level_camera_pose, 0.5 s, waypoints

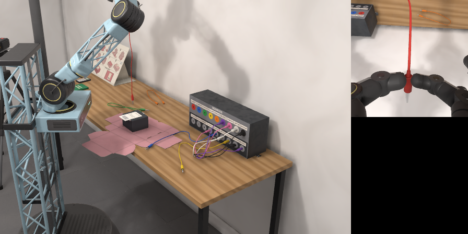R -229 450 2398, 43 85 32, -59 0 81, 6, tips 0 -17 158, 30 95 176, 0 12 161, -30 94 177. Base. Camera 1112, 0 42 91, 100 0 0
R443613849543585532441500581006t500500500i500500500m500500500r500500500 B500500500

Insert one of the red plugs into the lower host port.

R461612824543585531441500581000t500510494i500499501m500484491r500501500
